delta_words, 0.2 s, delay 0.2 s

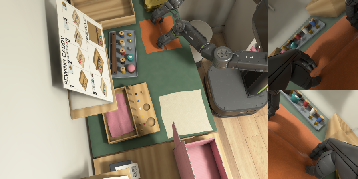R 89 1446 1020, -2 100 -1, -98 -2 -18, 23, tips 13 24 104, 17 59 105, 3 60 105, -11 58 103, -24 59 91. L 120 1446 860, -2 100 0, 98 2 18, 23, tips 12 -24 104, 18 -59 105, 3 -60 105, -10 -56 102, -23 -58 92. Base. Camera 1458, -4 93 36, 100 4 0

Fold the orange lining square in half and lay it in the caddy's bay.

R down 5 away 1 tipaway 0 close 12t500509498i500495499m500497499r500497500l500497500 L left 1 down 4 tipaway 0 close 15t501490498i500506499m500504499r500503500l500503500 B500500500
